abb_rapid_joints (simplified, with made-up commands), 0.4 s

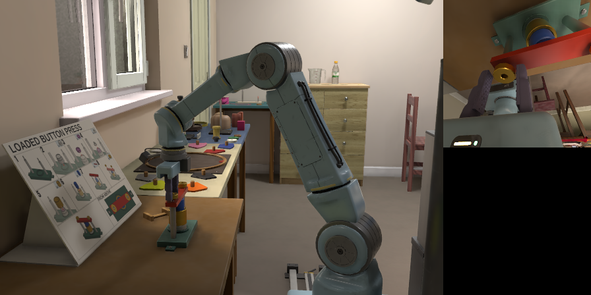R joints 24 21 -4 101 -16 67 139, 485 -217 144, 1 0 -100, -10 -99 0, 37. Torso joints 460. Camera 216 930 491, 12 -97 -19, -99 -12 -1
MoveAbsJ [24.3,21.0,-3.7,101.2,-16.4,67.5,138.5], v10, fine, tool0;
g_MoveTo 37.4;
Set_torso [460.0];

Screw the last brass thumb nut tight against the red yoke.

MoveAbsJ [30.8,22.5,6.9,98.7,-21.8,68.9,92.0], v150, fine, tool0;
